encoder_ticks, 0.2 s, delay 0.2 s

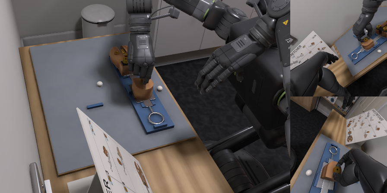R joints 120 43 -85 108 117 -67 -15, 451 -63 96, 0 -1 -100, 15 99 -1, 6, tips 15 31 124, 16 62 126, 7 44 65, -10 41 57, -21 40 52. L joints 138 35 -59 130 109 -114 99, 310 106 208, 0 0 -100, -100 0 0, 96, tips 15 12 123, 21 -106 124, 4 -106 125, -13 -107 122, -28 -104 102. Torso joints 142. Camera 715 605 718, -27 -66 -70, -95 30 9
3418,2536,1084,3273,3374,1290,1877,6,15,31,124,16,62,126,7,44,65,-10,41,57,-21,40,52,3619,2442,1379,3523,3286,753,3171,96,15,12,123,21,-106,124,4,-106,125,-13,-107,122,-28,-104,102,142

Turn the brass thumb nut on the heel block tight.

3562,2523,977,3432,3067,1283,2630,0,16,41,121,17,51,122,7,45,63,-10,42,57,-21,40,52,3619,2442,1378,3523,3285,753,3171,96,15,12,123,21,-106,124,4,-106,125,-13,-107,122,-28,-104,102,142
